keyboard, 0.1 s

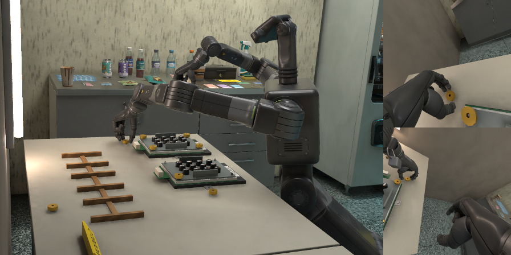R -13 382 2094, 0 100 0, -99 0 15, 35, tips 15 12 125, 15 81 125, 6 44 74, -10 40 66, -22 40 59. L -224 545 1881, 0 100 0, 79 0 -62, 34, tips 15 -22 124, 24 -71 125, 6 -72 125, -10 -40 66, -21 -39 59. Base. Camera 568, 2 25 97, 100 -6 0

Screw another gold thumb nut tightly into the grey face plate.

-
